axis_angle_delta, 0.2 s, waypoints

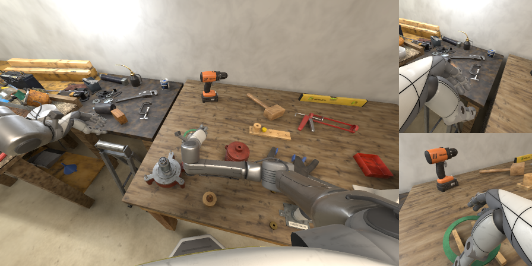R 667 -39 63, 63 31 -71, 53 -84 10, 104, tips 9 -12 132, 25 124 128, 6 125 128, -12 116 130. L 580 322 265, 27 -58 -77, -91 -42 0, 34, tips 14 -26 134, 26 -76 135, 7 -76 136, -11 -43 71. Base. Camera 133 -8 690, 65 -9 -76, -14 -99 0

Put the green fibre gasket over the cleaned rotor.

right position: -1.0 0.8 3.0; rotation: -0.02 0.02 1.00 2.5; thumb: 0.0 0.2 0.0; index: 0.0 0.0 0.0; middle: 0.0 0.0 0.0; ring: 0.0 -0.2 0.1
left position: 0.0 0.0 0.0; gripper: 3.4; thumb: 0.0 0.0 0.0; index: 0.0 0.0 0.0; middle: 0.0 0.0 0.0; ring: 0.0 0.0 -0.1
base: 0.0 0.0 0.0
